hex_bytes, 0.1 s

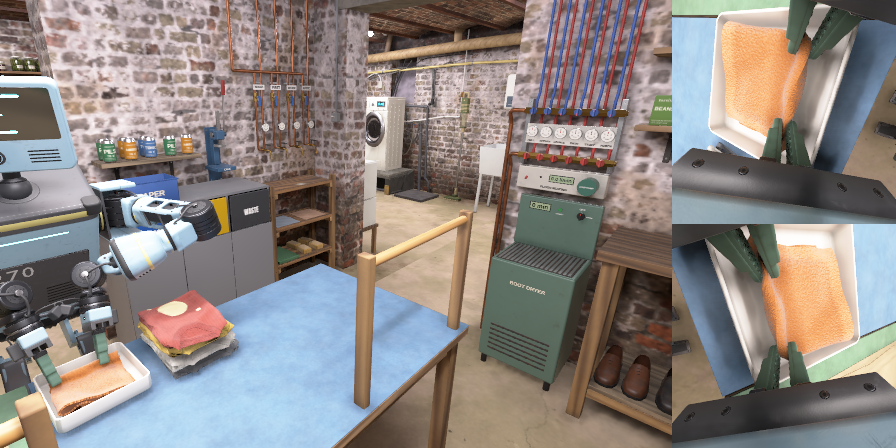R -637 622 723, 43 88 -21, 66 -46 -59, 13. L -569 622 798, 25 87 -43, -65 48 59, 8. Base. Camera 1478, 0 32 95, 100 -1 0

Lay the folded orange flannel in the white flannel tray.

800800800800800800E87800800800800800800CAD800800800
